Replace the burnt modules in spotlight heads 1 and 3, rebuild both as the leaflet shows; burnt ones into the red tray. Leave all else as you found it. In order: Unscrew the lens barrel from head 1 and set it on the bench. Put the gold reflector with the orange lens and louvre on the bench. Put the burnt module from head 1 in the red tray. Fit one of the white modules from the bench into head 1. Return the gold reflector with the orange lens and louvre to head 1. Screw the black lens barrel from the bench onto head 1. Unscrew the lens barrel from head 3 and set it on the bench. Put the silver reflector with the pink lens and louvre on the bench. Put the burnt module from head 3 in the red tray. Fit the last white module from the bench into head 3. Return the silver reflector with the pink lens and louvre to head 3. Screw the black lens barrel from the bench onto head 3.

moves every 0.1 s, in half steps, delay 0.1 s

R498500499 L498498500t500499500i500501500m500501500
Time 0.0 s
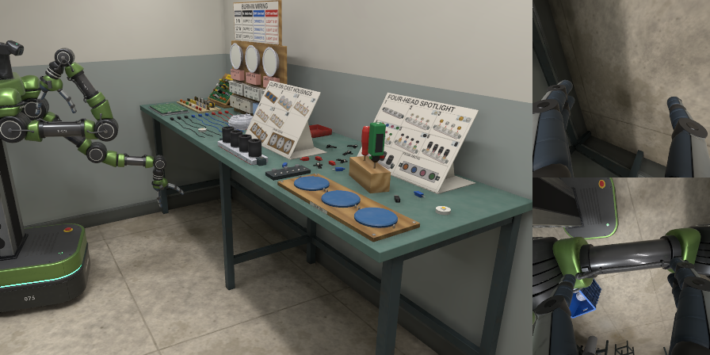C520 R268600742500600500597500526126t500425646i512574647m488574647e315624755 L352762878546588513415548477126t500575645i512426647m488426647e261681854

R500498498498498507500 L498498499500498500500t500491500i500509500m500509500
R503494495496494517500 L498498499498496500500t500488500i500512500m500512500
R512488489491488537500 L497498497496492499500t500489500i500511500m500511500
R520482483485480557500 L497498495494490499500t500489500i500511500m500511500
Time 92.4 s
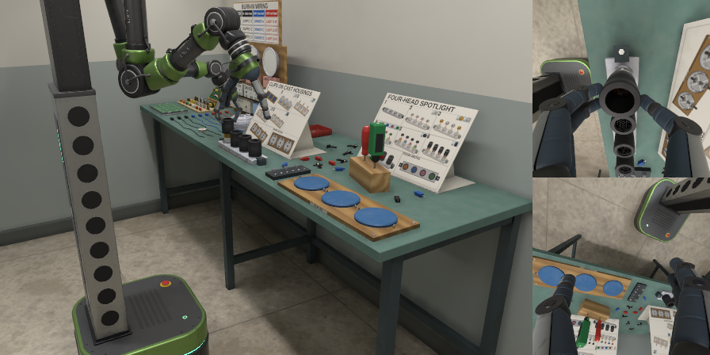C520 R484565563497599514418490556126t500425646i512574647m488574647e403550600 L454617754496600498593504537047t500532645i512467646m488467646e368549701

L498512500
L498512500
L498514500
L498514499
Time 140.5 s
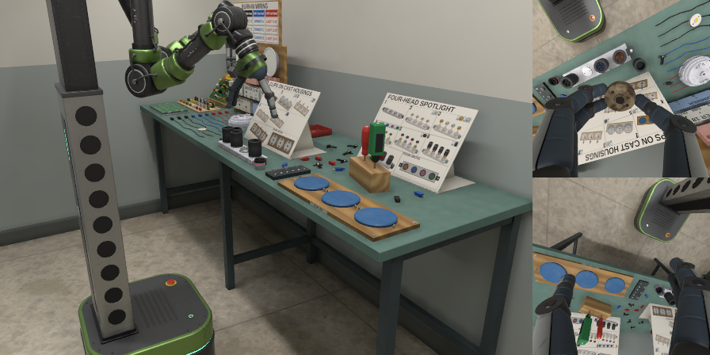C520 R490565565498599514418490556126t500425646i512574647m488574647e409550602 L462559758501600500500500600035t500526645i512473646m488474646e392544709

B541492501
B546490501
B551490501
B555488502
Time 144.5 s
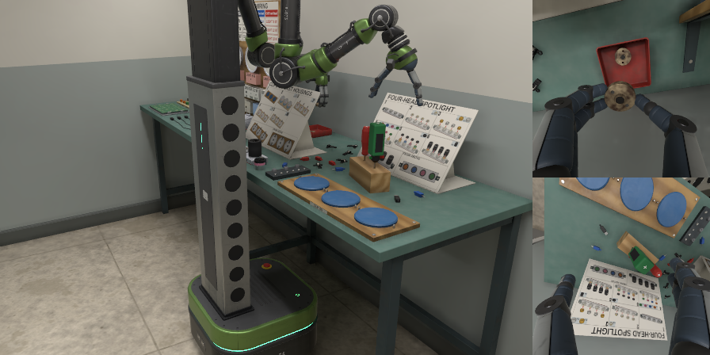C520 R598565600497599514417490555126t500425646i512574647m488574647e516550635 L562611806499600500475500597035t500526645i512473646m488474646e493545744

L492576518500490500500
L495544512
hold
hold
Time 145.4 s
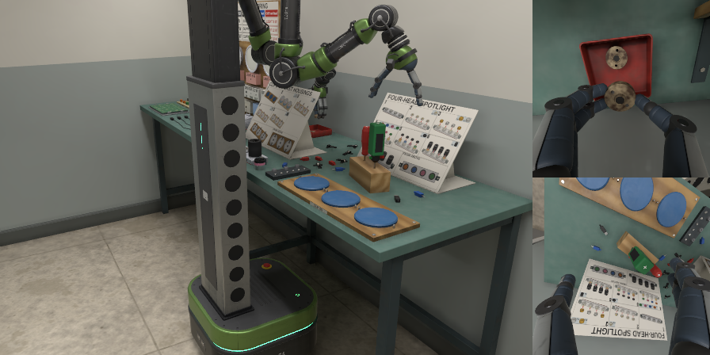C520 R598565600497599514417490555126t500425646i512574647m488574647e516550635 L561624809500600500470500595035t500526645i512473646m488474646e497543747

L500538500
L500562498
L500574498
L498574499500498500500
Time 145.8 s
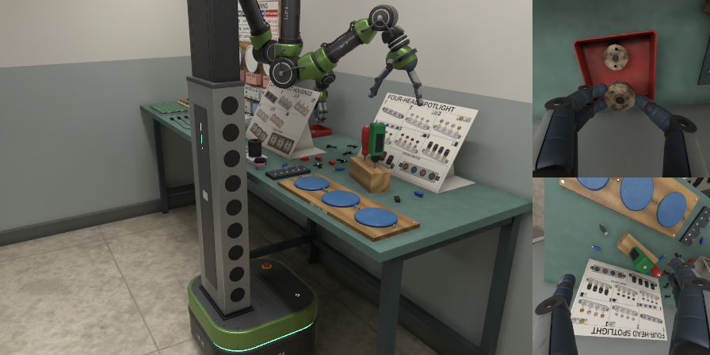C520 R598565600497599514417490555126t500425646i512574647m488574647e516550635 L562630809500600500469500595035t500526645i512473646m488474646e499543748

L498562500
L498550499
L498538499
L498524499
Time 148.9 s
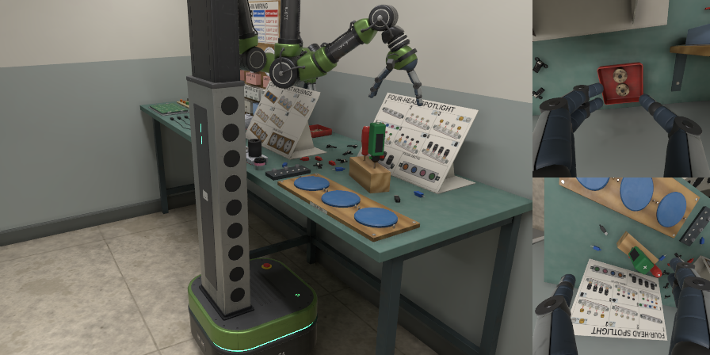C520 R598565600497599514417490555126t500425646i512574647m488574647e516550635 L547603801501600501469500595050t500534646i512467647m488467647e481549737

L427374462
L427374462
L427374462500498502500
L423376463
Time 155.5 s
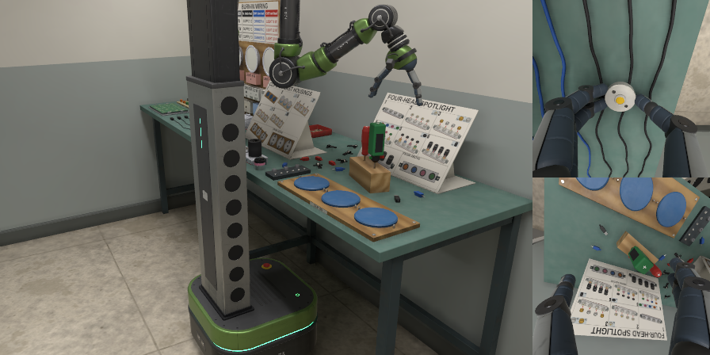C520 R597565600497599513417490555126t500425646i512574647m488574647e516550635 L413642829500600501409500459036t500527645i512474646m488474646e454541767

L582420525500494500500
L597416528500494500500
L605416532500494500500
L605416532500494498500
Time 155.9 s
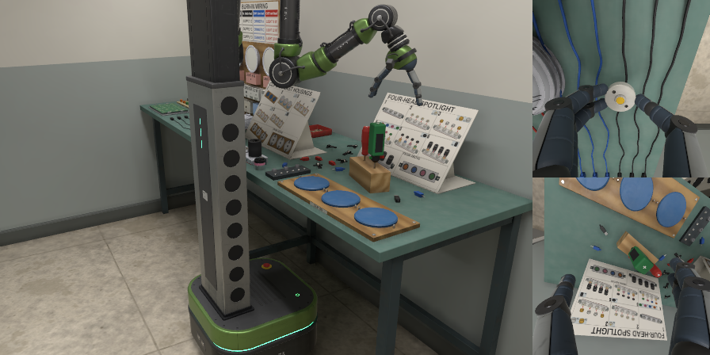C520 R597565600497599513417490555126t500425646i512574647m488574647e516550635 L424630832499600501410500457035t500527645i512474646m488474646e460543762

L603418533500494498500
L600420531500494498500
L589430526500494498500
L571442520
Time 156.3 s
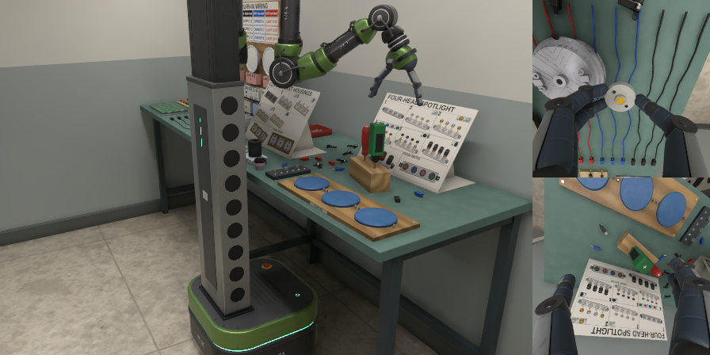C520 R597565600497599513417490555126t500425646i512574647m488574647e516550635 L441617838499600501411500454035t500527645i512474646m488474646e465544761

L546460513500496498500
hold
hold
hold
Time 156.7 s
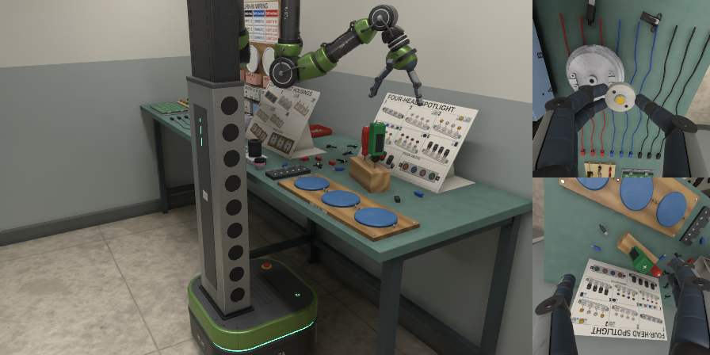C520 R598565600497599514417490555126t500425646i512574647m488574647e516550635 L450610841500600501413500452035t500527645i512474646m488474646e468543763

hold
hold
hold
hold
L499498496
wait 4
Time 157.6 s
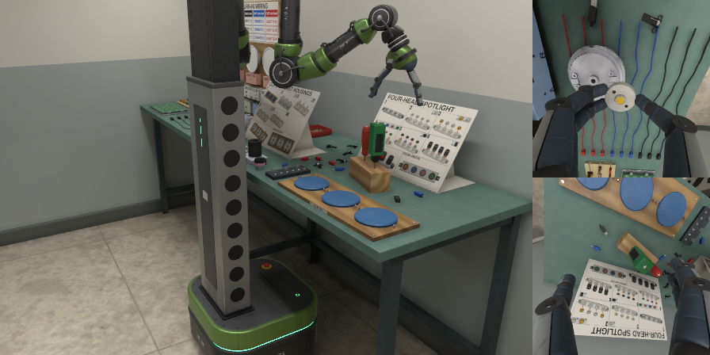C520 R597565600497599514417490555126t500425646i512574647m488574647e516550635 L451610841500600501413500451035t500527645i512474646m488474646e468543763

B495501500
B487502500
B477504500
B469506500
B460508500
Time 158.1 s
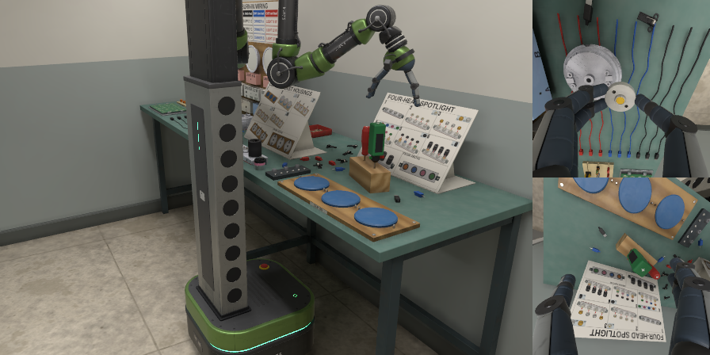C520 R594566599497599513417490555126t500425646i512574647m488574647e512550634 L447610839500600500413500451035t500527645i512474646m488474646e463543761

B451510499
B444511499
B439512499
B435512500
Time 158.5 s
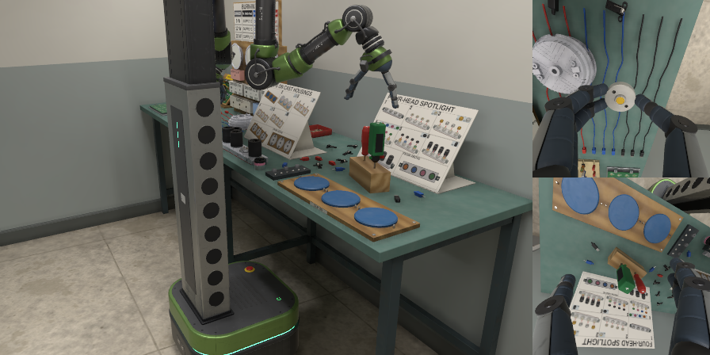C520 R578565593497599514417490555126t500425646i512574647m488574647e493550628 L431610834500600501413500451035t500527645i512474646m488474646e445543755

B431513500
B429513500
B427514499
B428514499
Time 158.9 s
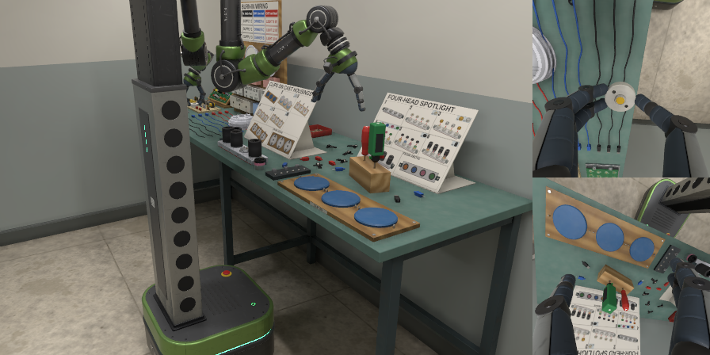C520 R548565584497599514417490555126t500425646i512574647m488574647e467550619 L401610824500600501413500452035t500527645i512474646m488474646e418543747

B429514499
B433513500
B437512500
B443511500
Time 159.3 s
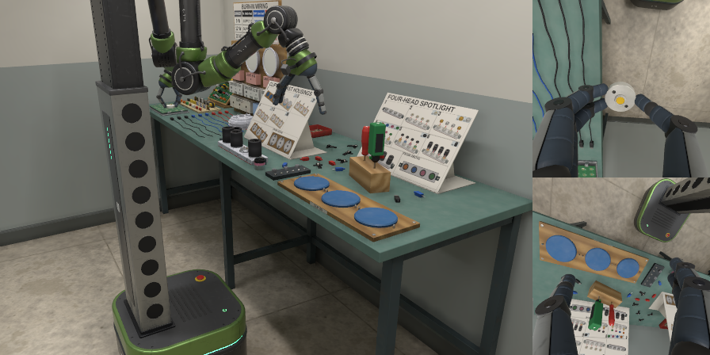C520 R522565575497599514417490555126t500425646i512574647m488574647e438550609 L377610816500600501412500452035t500527645i512474646m488474646e390543738

B448510499
B456508499
B464507500
B474505500
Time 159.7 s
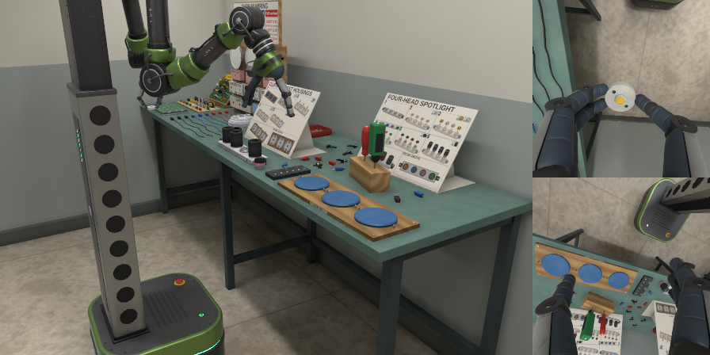C520 R498565567497599514417490555126t500425646i512574647m488574647e417550602 L353610808500600501412501452035t500527645i512474646m488474646e370543731

B483503500
B492501500
hold
hold
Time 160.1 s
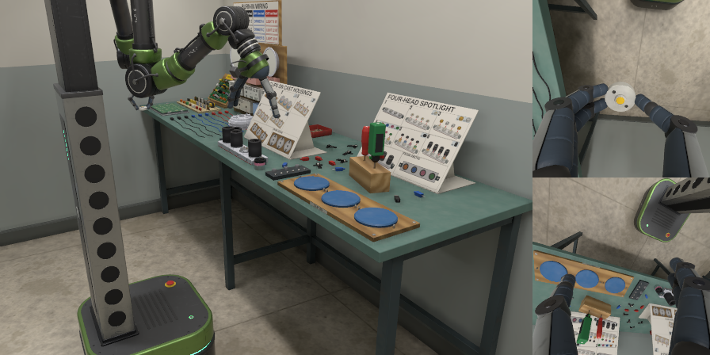C520 R490565564498599514417490555126t500425646i512574647m488574647e410550600 L344610805500600501412501452035t500527645i512474646m488474646e362543728

hold
hold
L495498497500500500500
hold
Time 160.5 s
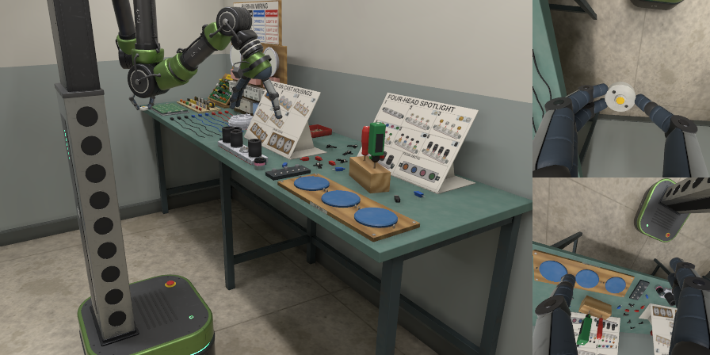C520 R491566565497599513417490555126t500425646i512574647m488574647e410550600 L346610806500600501412500452035t500527645i512474646m488474646e362543728

hold
hold
hold
L520500481506488492500
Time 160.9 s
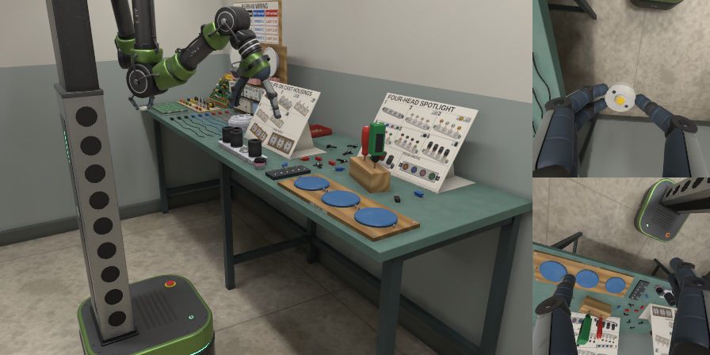C520 R491565564497599514417490555126t500425646i512574647m488574647e410550600 L345610806500600500412500452035t500527645i512474646m488474646e362543728

L542500461511476487500
L573502435521458476500
L594502420526446471500
L609504408528438471500
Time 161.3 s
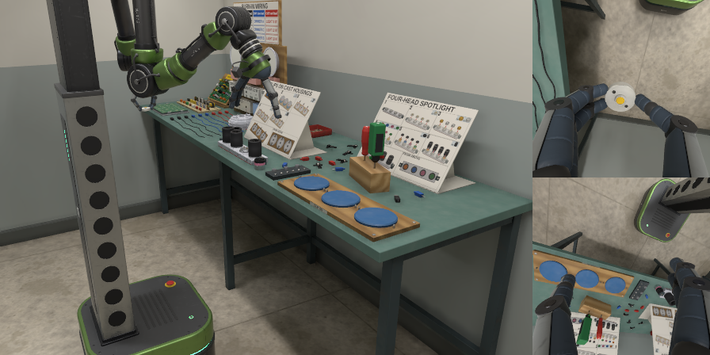C520 R491565565497599513417490555126t500425646i512574647m488574647e410550600 L351610801505600506418508443035t500527645i512474646m488474646e362545722

L617504404526436471500
L620506403521434476500
L620506403516434482500
L621506405510434489500
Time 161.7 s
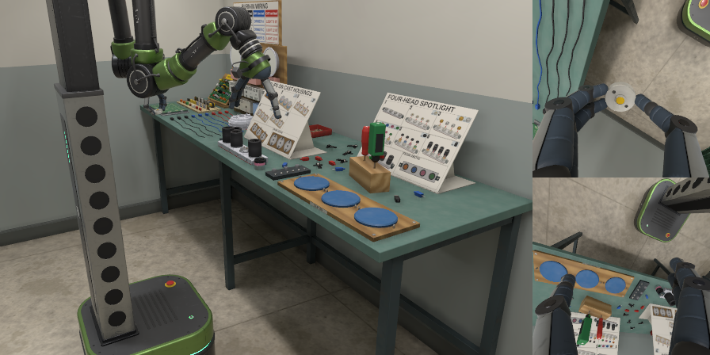C520 R491565564497599514417490555126t500425646i512574647m488574647e410550600 L369611787514596525444528422035t500527645i512474646m488474646e363550702

L621506405504434493500
L621504405497434497500
L621506405493432496500
L621506407489432497500
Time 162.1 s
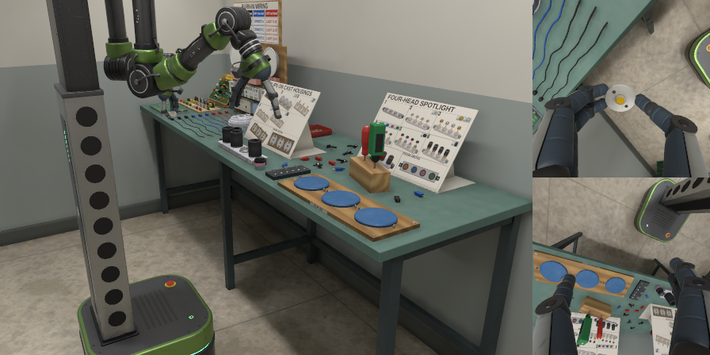C520 R491565564497599514417490555126t500425646i512574647m488574647e410550600 L388612773507594533477534409035t500527645i512474646m488474646e361550689

L621506407485432496500
L622504409482434494500
L622504409480434493500
L622504409477434491500
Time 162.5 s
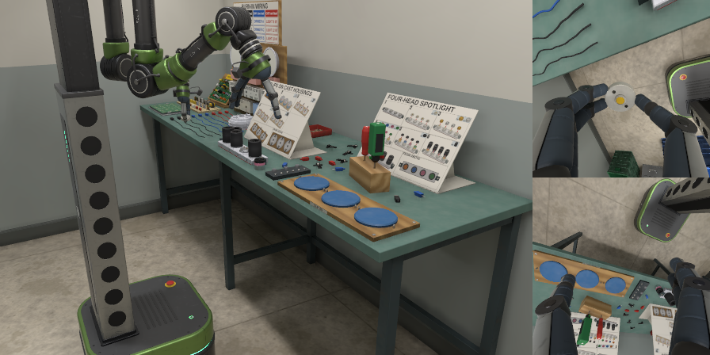C520 R491565564497599514417490555126t500425646i512574647m488574647e410550600 L408613758496596528513528405035t500527645i512474646m488474646e359550688

L621506407475434490500
L619506407474434486500
L620506409475434483500
L620504409479432482500
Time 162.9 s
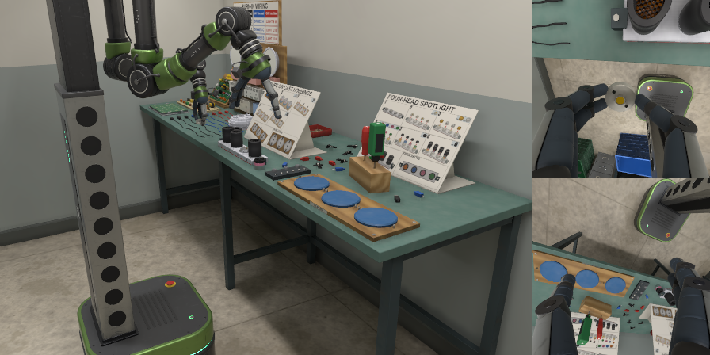C520 R491566564497599514417490555126t500425646i512574647m488574647e410550600 L427614743492599515547516413035t500527645i512474646m488474646e360550691

L620504409482432484500
L619504407487432487500
L620504409491432490500
L620504409494434491500
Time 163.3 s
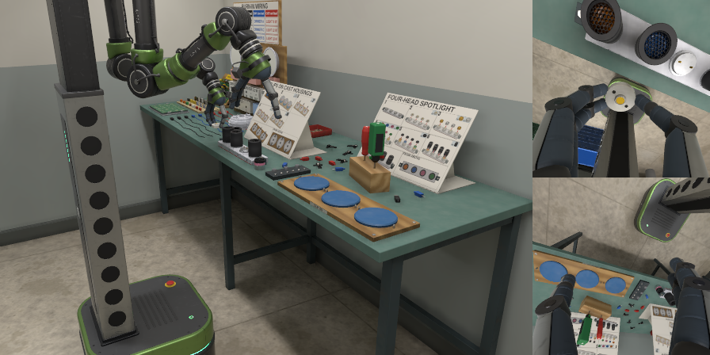C520 R491565564497599514417490555126t500425646i512574647m488574647e410550600 L444615731496600504573505432035t500527645i512474646m488474646e362550693

L615504412499438494500
L597504425499448494500
L575502443501460496500
L545500464499474496500
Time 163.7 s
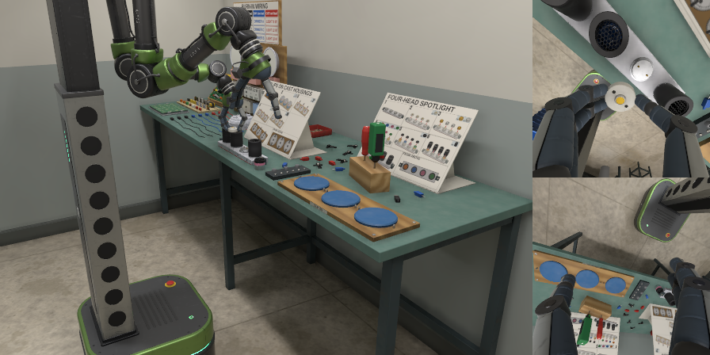C520 R491566564497599514417490555126t500425646i512574647m488574647e410550600 L462616716498600500592502462035t500527645i512474646m488474646e367550695

hold
hold
hold
hold
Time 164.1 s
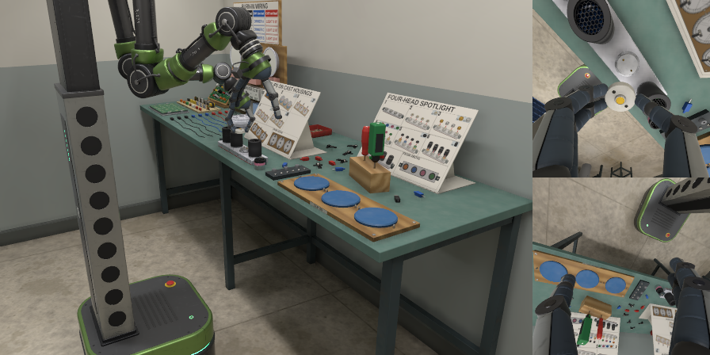C520 R491566564497599514417490555126t500425646i512574647m488574647e410550600 L470616710500600500597500476035t500527645i512474646m488474646e370550695

hold
hold
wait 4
L497500503
hold
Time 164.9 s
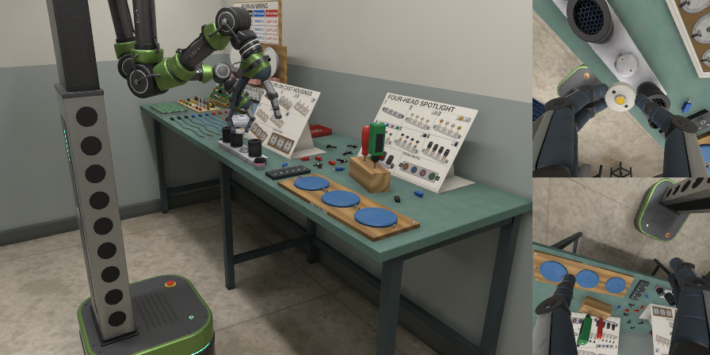C520 R491566564497599514417490555126t500425646i512574647m488574647e410550600 L470616710500600500597500476035t500527645i512474646m488474646e370550695

L497500503
hold
hold
L505516511
L511538522502498500500
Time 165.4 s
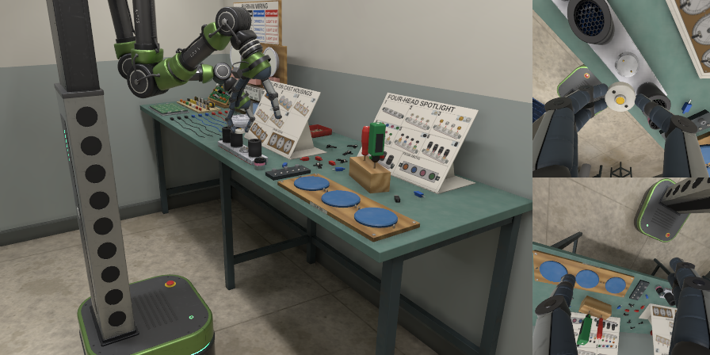C520 R491566564497599514417490555126t500425646i512574647m488574647e410550600 L470616711500600500597500476035t500527645i512474646m488474646e370550695

L519564537
L523578542
L519576535500498500500
L511562522
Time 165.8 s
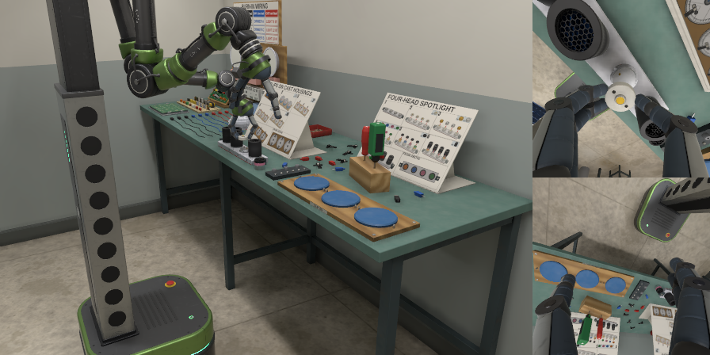C520 R491566564497599514417490555126t500425646i512574647m488574647e410550600 L473624715500600500597500477035t500527645i512474646m488474646e375549697

L504538509
hold
L498504500
hold
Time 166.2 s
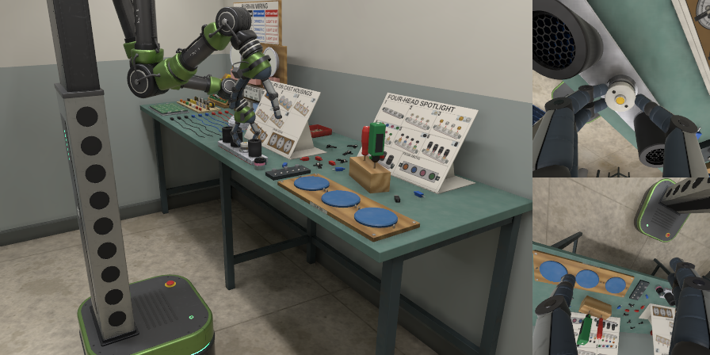C520 R491566564497599514417490555126t500425646i512574647m488574647e410550600 L475633718499600500597500478035t500527645i512474646m488474646e379548698

hold
hold
L498502500
L498506499
L498508499
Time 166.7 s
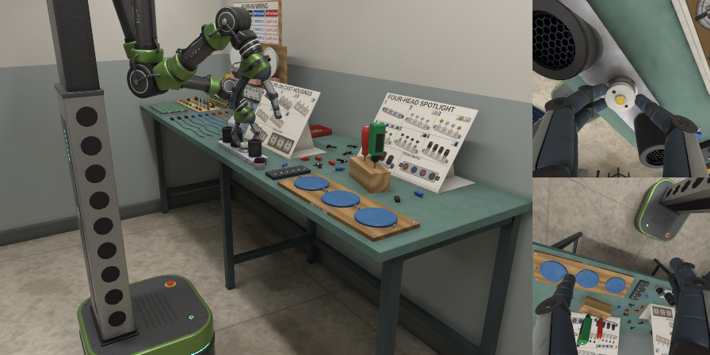C520 R491566564497599514417490555126t500425646i512574647m488574647e410550600 L475633718500600500597500478035t500527645i512474646m488474646e379548698

L500510498
L500512500
L498514500501498498500
L498512500
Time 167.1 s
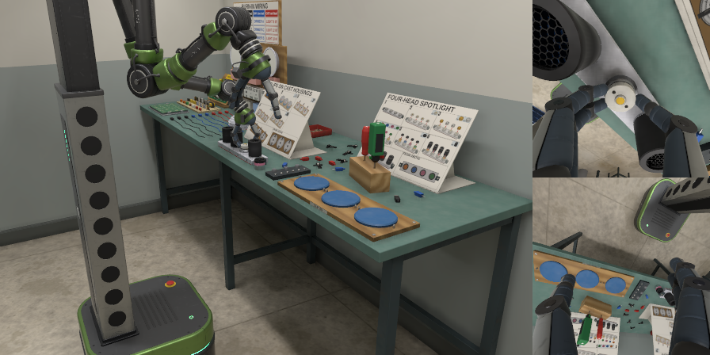C520 R491566564497599514417490555126t500425646i512574647m488574647e410550600 L475635718500600500597500477035t500527645i512474646m488474646e380548698

hold
L498498500500500500500
hold
hold
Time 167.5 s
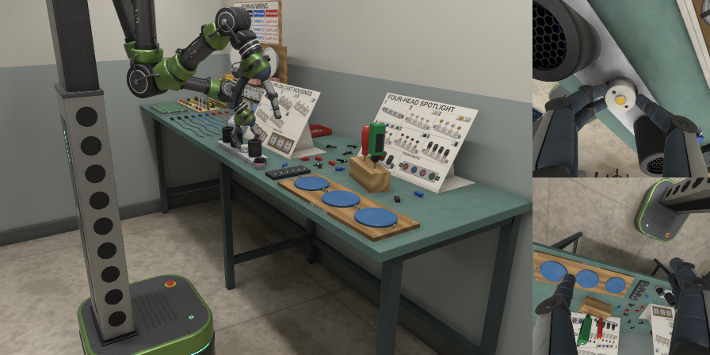C520 R491566564497599514417490555126t500425646i512574647m488574647e410550600 L475635718501600501598500478035t500527645i512474646m488475646e380548698

hold
Lt500492499m500510498
hold
Lt500493499m500508498
L498500500t500497499i500503499m500503499
Lt500500499i500499500m500499500
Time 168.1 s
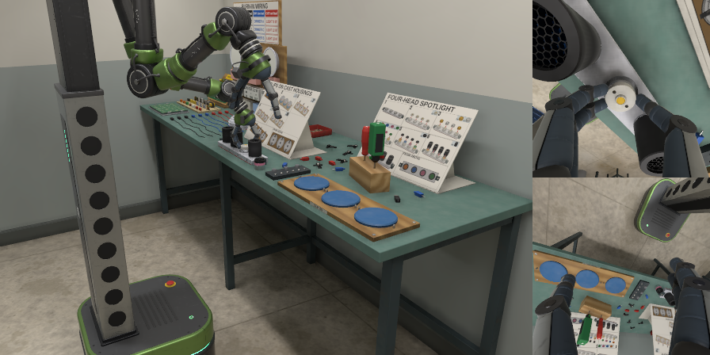C520 R491566564497599514417490555126t500425646i512574647m488574647e410550600 L475635718500600500598500478035t500527645i512474646m488475646e380548698

Lt500502499i500498500m500498500
Lt500503500i500497500m500497500
Lt500504500i500496500m500496500
Lt500506500i500493500m500492500
Lt500505500
hold
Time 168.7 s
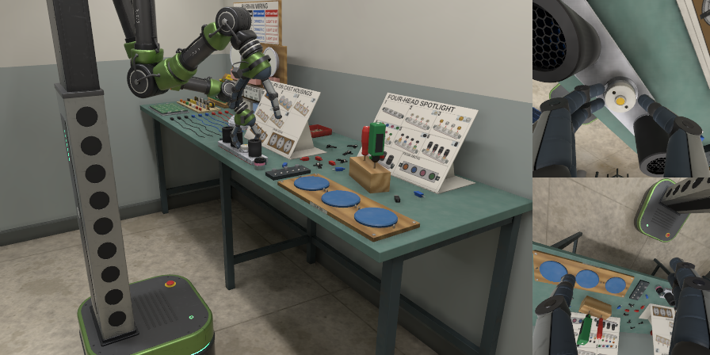C520 R491566564497599514417490555126t500425646i512574647m488574647e410550600 L475635718500600500598500478048t500534645i512468646m488468646e380548698

Lt500502501i500498501
L498498500i500498501
L498480500
L498456500
L501422494500504500500
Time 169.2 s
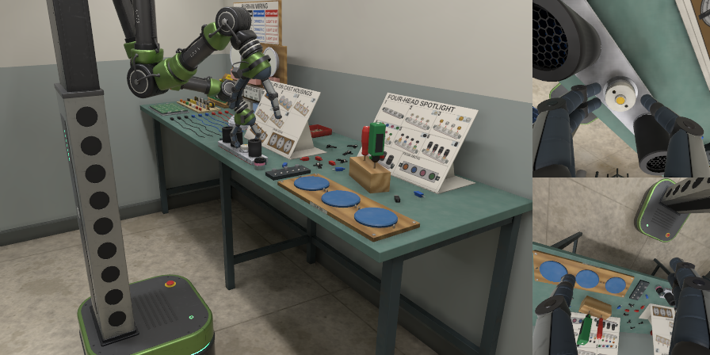C520 R491566564497599514417490555126t500425646i512574647m488574647e410550600 L475634718500600500598500478055t500536646i512464647m488465646e380548698

L504400481500506500500
L514412449500508500500
L526442413498508500500
L538472386498508500500
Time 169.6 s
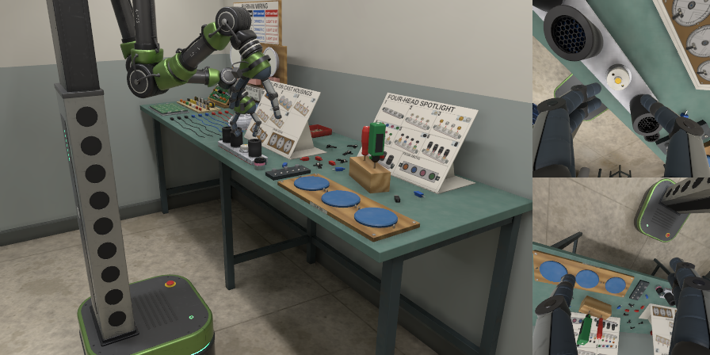C520 R491565564497599514417490555126t500425646i512574647m488574647e410550600 L476621714500600501597500475055t500536646i512464647m488465646e376549697

L545488372500508500500
L546496367500508500500
L544500368500508500500
L542512375498508499500
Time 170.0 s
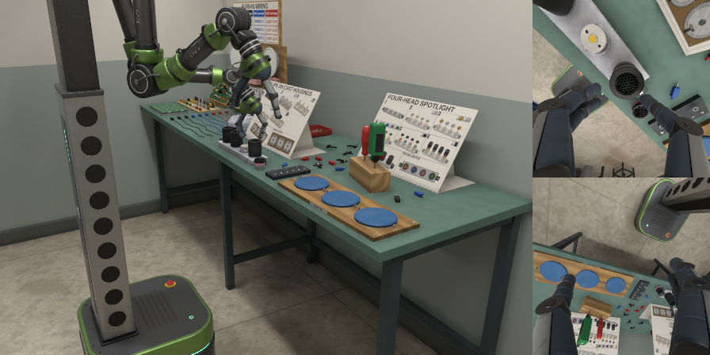C520 R491566564497599514417490555126t500425646i512574647m488574647e410550600 L482619696500600501596500471055t500536646i512464647m488465646e380548694

L536528386498510499500
L525542418
L515548451500506498500
L503538479
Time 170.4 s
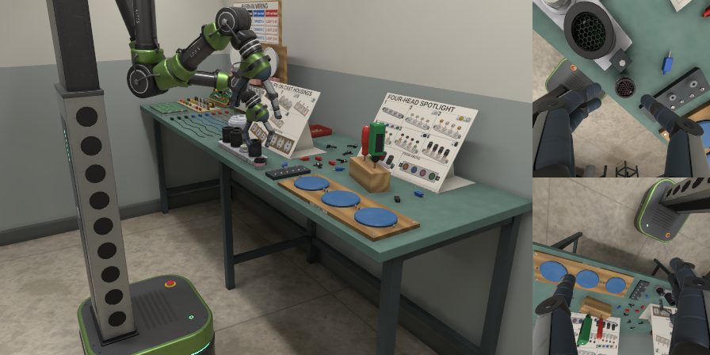C520 R491566564497599514417490555126t500425646i512574647m488574647e410550600 L489623676500600500594500466055t500536646i512464647m488465646e388546691

L499522494
hold
hold
hold
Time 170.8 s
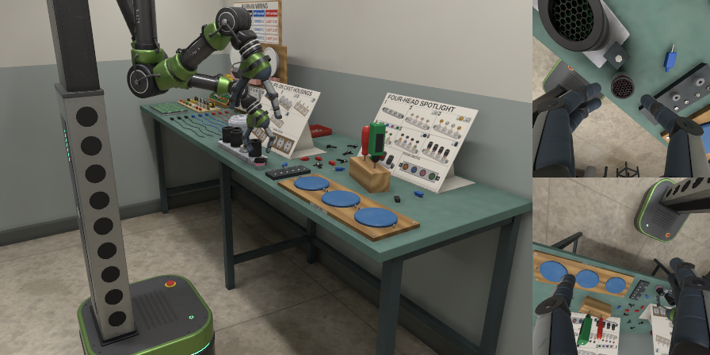C520 R491566564497599514417490555126t500425646i512574647m488574647e410550600 L490627675501600500594500466055t500536646i512464647m488465646e391546690

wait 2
L501524498500502502500
L503550495
L503568495
L501570496498500500500
